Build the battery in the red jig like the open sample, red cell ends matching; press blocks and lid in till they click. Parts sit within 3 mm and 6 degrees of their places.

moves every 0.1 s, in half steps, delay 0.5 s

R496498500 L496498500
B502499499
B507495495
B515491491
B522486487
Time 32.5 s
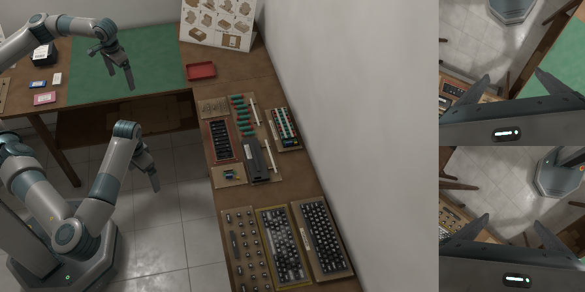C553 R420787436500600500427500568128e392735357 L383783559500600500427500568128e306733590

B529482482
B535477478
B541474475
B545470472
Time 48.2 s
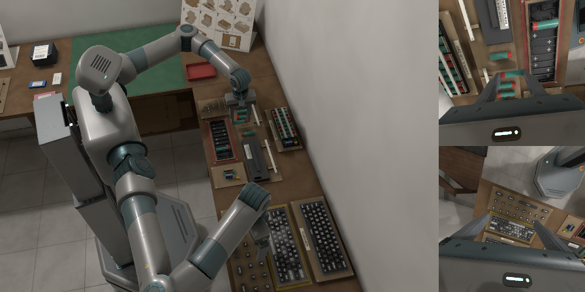C553 R513787376500600500463500593128e454736317 L510834540500600500402501482064e453761603

L461530456
L480538478
L490538492
L494530498
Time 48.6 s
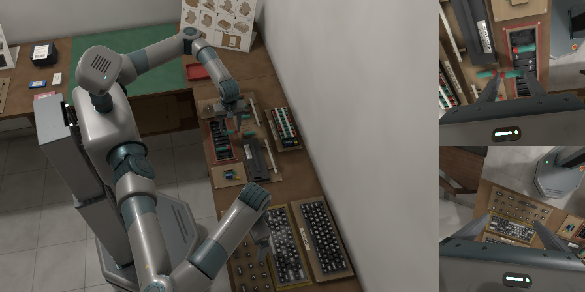C553 R513787376500600500463500593128e454736317 L498834524500600501402501482064e457762598

L496520500
L496512500
L498504500
hold
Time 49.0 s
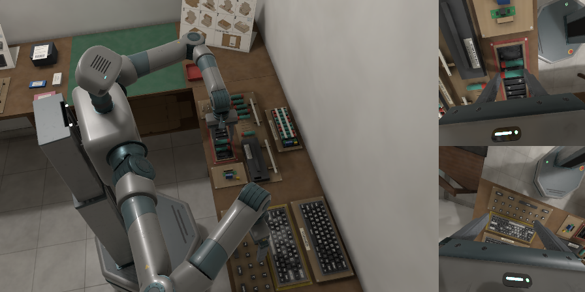C553 R513787376500600500463500593128e454736317 L490838515500600500402500482064e460766594

hold
L498498500500500500512
hold
hold
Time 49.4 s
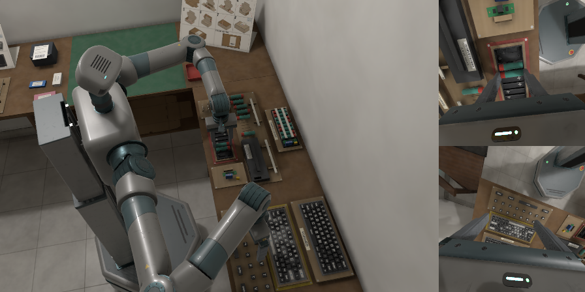C553 R513787376500600500463500593128e454736317 L490842515500600500402500482064e459769594

hold
hold
hold
L500474502
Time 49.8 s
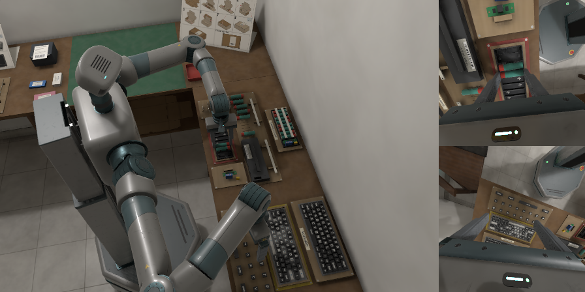C553 R513787376500600500463500593128e454736317 L490842514500600500402500483076e459769594

L508454506
L536448522e504456504
L564460537e502464504
L591476549
L603490555
L607496557
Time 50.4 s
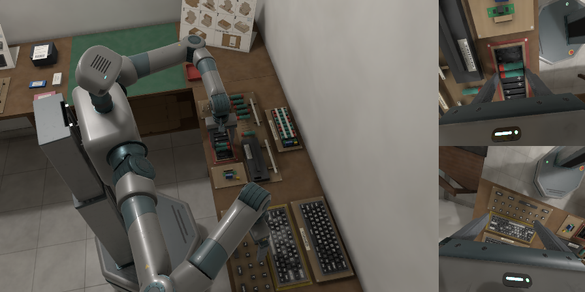C553 R513787376500600500463500593128e454736317 L490841514500600500402500483076e459768594

L603500555
L585508545
L560516533
L534520522
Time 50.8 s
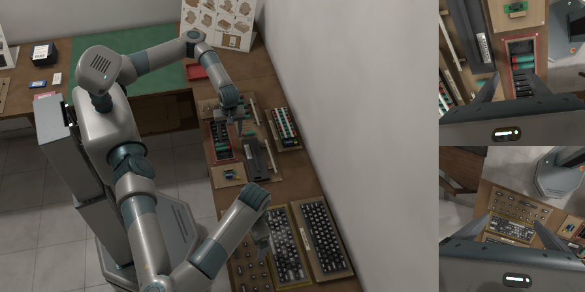C553 R513787376500600500463500593128e454736317 L501835520500600500402500483076e460763595

L516516512
hold
hold
hold
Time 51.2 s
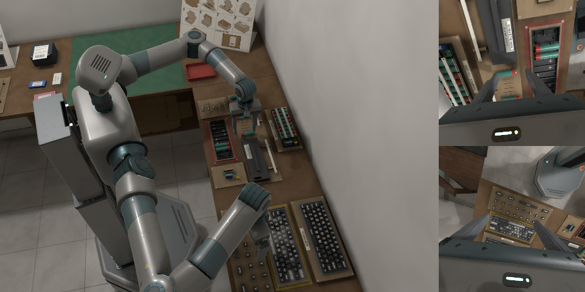C553 R513787376500600500463500593128e454735317 L516835528499600500402499482076e461762593

hold
L498508502
L498516502
L498522502
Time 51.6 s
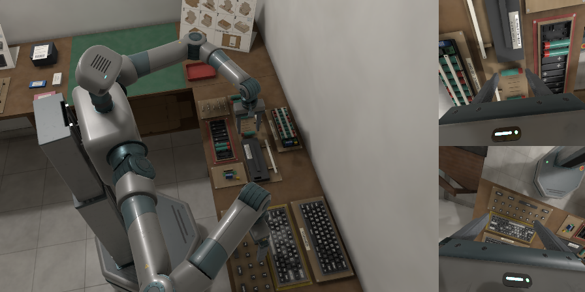C553 R513787376500600500463500593128e454735317 L520838530500600500402500483076e462763592

L498520502
L498514502
hold
hold
hold
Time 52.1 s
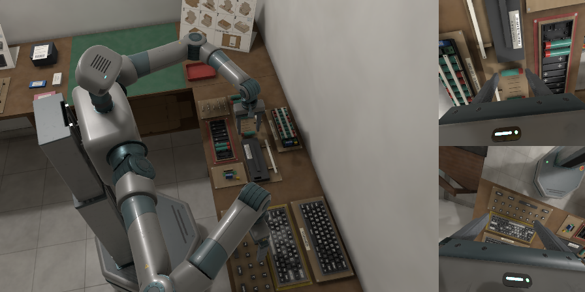C553 R513787376500600500463500593128e454735317 L520839530500600500402500483076e461764592

L498498500500500500476
hold
hold
hold
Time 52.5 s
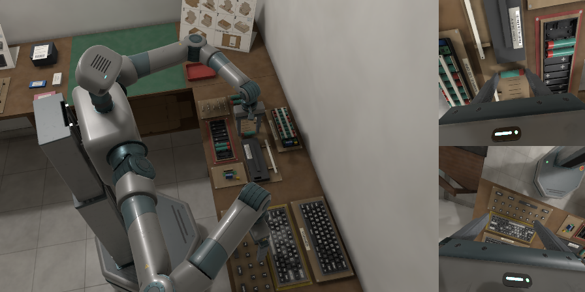C553 R513787376500600500463500593128e454735317 L520842530500600500402500483076e461766592

hold
hold
L496472500
L488450498
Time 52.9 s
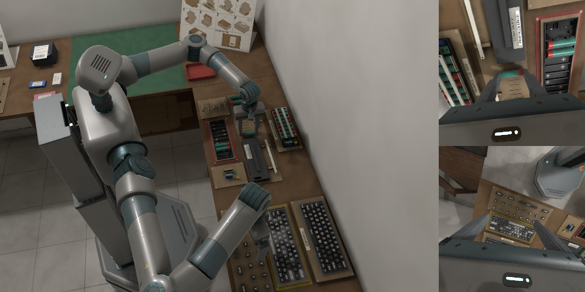C553 R513787376500600500463500593128e454735317 L520842530500600500402500482064e461766592

L460442488
L424454479
L396474469
L382486463
L378496463
L382504463e486506516
L406518473
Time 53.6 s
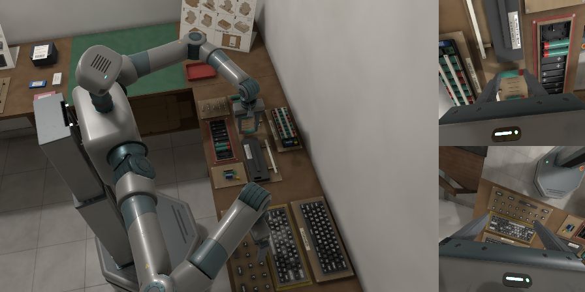C553 R513787376500600500463500593128e454735317 L518837529500600500402500482064e461763593

L436532483
L466540490
L484540496
L492532498
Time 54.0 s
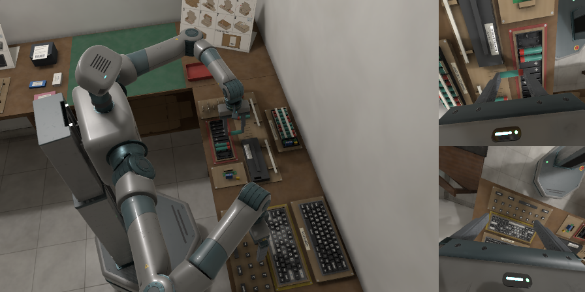C553 R513787376500600500463500593128e454735317 L501834524501600500402501483064e458762597

L496522500
hold
L498504500
hold
